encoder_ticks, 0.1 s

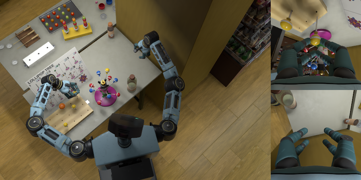R joints 80 30 -53 57 72 -97 -2, 641 -236 272, 17 22 -96, 90 36 24, 40, tips 18 -28 131, 19 28 131, -19 27 131, -19 -28 131. L joints 83 52 -96 74 -52 76 -2, 511 220 151, -17 -59 -79, 97 -26 -1, 18, tips 18 16 129, 19 -19 130, -19 -5 126, -19 5 126. Torso joints 636. Base. Camera -233 55 1897, 36 -11 -93, -24 -97 3
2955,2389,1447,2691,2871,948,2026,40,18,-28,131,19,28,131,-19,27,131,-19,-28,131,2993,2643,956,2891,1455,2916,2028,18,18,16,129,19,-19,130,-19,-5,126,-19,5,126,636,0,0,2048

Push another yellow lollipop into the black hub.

2956,2389,1447,2689,2871,948,2026,40,18,-29,131,19,28,131,-19,27,131,-19,-27,131,3035,2627,1000,2861,1545,2963,2175,4,18,-13,113,19,25,100,-19,23,104,-19,-24,104,636,0,0,2048
